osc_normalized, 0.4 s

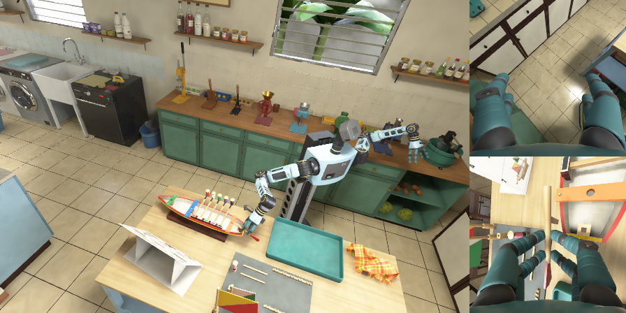R 240 -686 165, 10 -57 -82, -75 50 -44, 5, tips 18 -10 131, 19 11 131, -19 11 130, -19 -10 131. L 231 612 396, 62 10 -78, 8 -99 -7, 112, tips 19 66 131, 19 -66 131, -19 -66 131, -19 66 131. Base. Camera 947 -1137 1358, -71 33 -62, 37 93 8

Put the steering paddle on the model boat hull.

[-0.150, 0.189, -0.049, 0.023, -0.002, 0.036, 1.00, 0.000, 0.000, 0.000, 0.000, 0.000, 0.000, 0.000, 0.000, 0.000, 0.000, 0.000, 0.000, 0.000, 0.000, 0.000, 0.000, 0.000, 0.000, -1.00, 0.000, 0.000, 0.000, 0.000, 0.000, 0.000, 0.000, 0.000, 0.000, 0.000, 0.000, 0.000, 0.000, 0.000, 0.000]
